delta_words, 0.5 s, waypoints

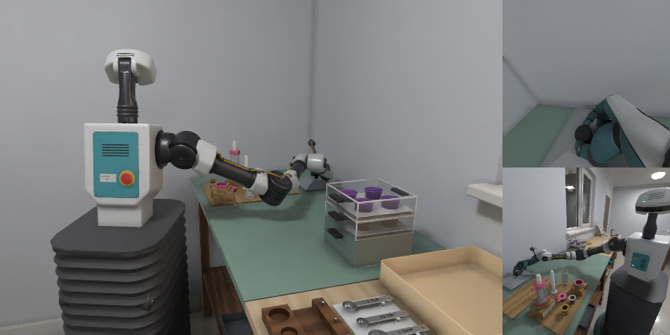R 304 464 1674, -29 57 76, 93 0 36, 15, tips 15 25 124, 15 67 125, 7 44 71, -10 40 64, -21 39 57. Base. Camera 521, 0 25 97, 100 1 0

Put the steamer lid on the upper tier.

R left 40 up 80 away 10 cw 11 close 15t502518495i502484495m500500495r500500495l500500496 B500500500
